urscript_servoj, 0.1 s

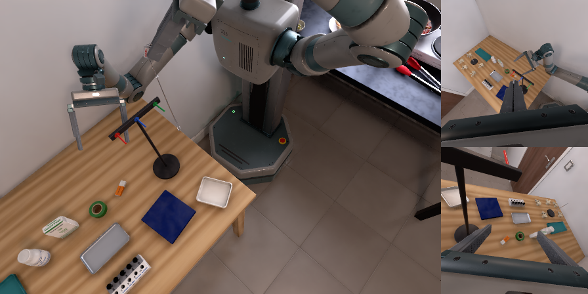R joints 62 12 -15 108 48 -112 156, 707 -101 262, 57 47 -68, 81 -45 37, 128. L joints -30 147 83 76 -48 85 6, 548 125 630, 43 -47 -77, -74 -67 -1, 0. Torso joints 624. Camera 760 478 979, -32 -33 -89, -62 78 -7
servoj([1.0868, 0.2098, -0.2581, 1.8892, 0.8445, -1.9534, 2.7232]) # right
rq_move(0) # right
servoj([-0.5269, 2.5581, 1.4421, 1.3337, -0.8300, 1.4883, 0.0969]) # left
rq_move(254) # left
set_torso([0.624])

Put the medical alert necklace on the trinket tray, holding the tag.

servoj([1.0869, 0.2097, -0.2572, 1.8917, 0.8460, -1.9552, 2.7247]) # right
servoj([-0.5723, 2.5587, 1.5342, 1.3135, -0.8891, 1.5384, 0.1332]) # left
rq_move(255) # left
